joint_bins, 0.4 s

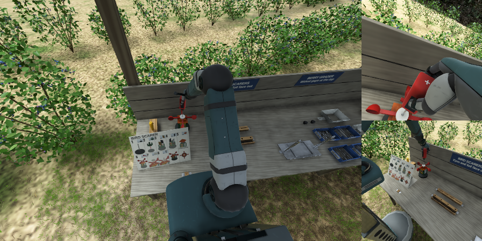R joints 1 45 97 -2 28, 707 23 356, 11 29 -95, 92 -39 -1, 35, tips 15 21 124, 21 71 125, 4 72 125. Torso joints 907. Base. Camera 12 160 1051, 59 -11 -80, -17 -98 0

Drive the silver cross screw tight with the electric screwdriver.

128 128 128 128 128 55 128 128 128 128 128 128 128 128 128 128 128 128 128
